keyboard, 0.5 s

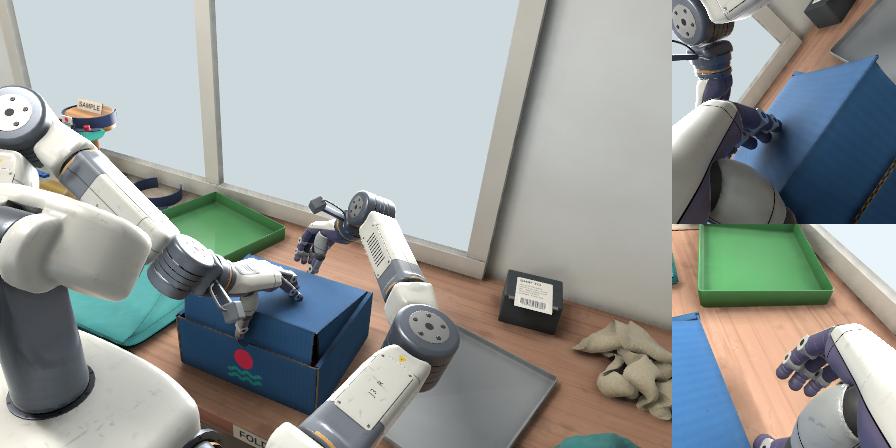R -31 635 964, -40 91 -14, -32 0 95, 49, tips 15 15 124, 21 80 125, 4 78 125, -12 79 122, -28 79 109. L -84 591 737, 13 96 26, -75 27 -61, 96, tips 14 13 122, 21 -108 123, 4 -107 125, -13 -107 121, -28 -103 103. Camera 739, 3 48 88, 100 -6 0

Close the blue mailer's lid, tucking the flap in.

R> d29 r26 w12 i6 e5 l2 x22 thumb 0 7 0 index 0 -7 0 middle 0 -5 0 ring 0 -6 -1 little 0 -4 0 L> a1 f6 s3 k6 j3 thumb 2 0 1 index 1 2 0
